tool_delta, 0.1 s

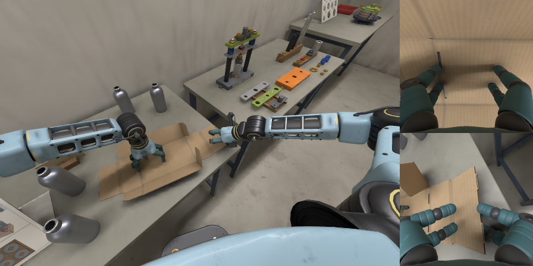R 70 556 400, -54 77 35, 84 45 31, 29, tips 19 -22 109, 19 23 110, -19 23 109, -19 -23 109. L -208 558 288, 0 100 0, 91 0 42, 91, tips 19 55 131, 19 -52 131, -19 -53 131, -19 50 131. Base. Camera 574, 0 79 62, 100 0 0

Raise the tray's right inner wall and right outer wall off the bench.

R512505500481513537496t500501500i500496499m500500499r500500500 L499498515502500501497t500498500i500502500m500508501r500498501 B500500500
